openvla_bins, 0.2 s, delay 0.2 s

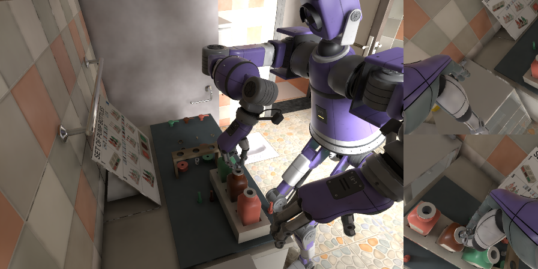R 104 85 716, 24 76 61, -92 38 -11, 5, tips 15 32 124, 16 59 125, 6 45 63, -10 42 56. L 187 159 408, 5 82 57, 100 -1 -9, 96, tips 15 12 123, 21 -106 124, 4 -106 125, -13 -107 122. Base. Camera 1497, -5 -82 -57

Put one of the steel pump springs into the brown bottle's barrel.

128 130 129 132 130 126 0 128 128 128 128 128 128 128 128 128 128 128 128 128 128 128 128 128 128 255 128 128 128 128 128 128 128 128 128 128 128 128 128 128 128
